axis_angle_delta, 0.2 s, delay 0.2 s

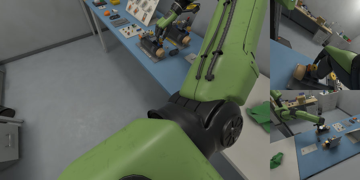R 478 -468 132, 1 2 -100, 17 98 2, 11, tips 13 28 125, 17 64 126, 6 44 70, -10 42 62. Base. Camera 105 -36 477, 40 -26 -88, -54 -84 0

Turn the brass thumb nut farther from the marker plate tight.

position: 0.0 0.0 0.0; gripper: 1.7; thumb: 0.1 -0.4 0.0; index: 0.0 0.5 0.0; middle: 0.0 0.0 -0.1; ring: 0.0 0.0 0.0
base: 0.0 0.0 0.0
